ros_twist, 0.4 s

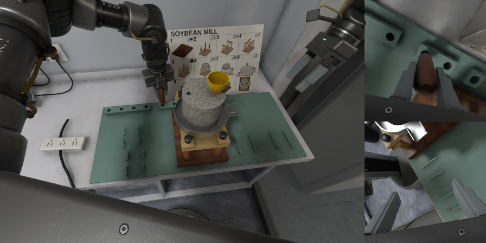R 549 -224 1060, -29 38 -88, 95 0 -31, 79. L 592 207 872, 1 0 -100, 57 -82 0, 28. Base. Head 12 55. Camera 122 15 1382, 56 12 -82, 21 -98 0

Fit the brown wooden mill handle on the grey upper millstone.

right_twist: {linear: {x: 0.000, y: 0.000, z: 0.000}, angular: {x: 0.00, y: 0.00, z: 0.00}}
right_gripper: {position: 0.079}
left_twist: {linear: {x: -0.057, y: -0.061, z: 0.206}, angular: {x: 0.00, y: 0.00, z: 0.00}}
left_gripper: {position: 0.000}
cmd_vel: {linear: {x: 0.000, y: 0.000}, angular: {z: 0.000}}
head: {pan: 0.00, tilt: 0.00}
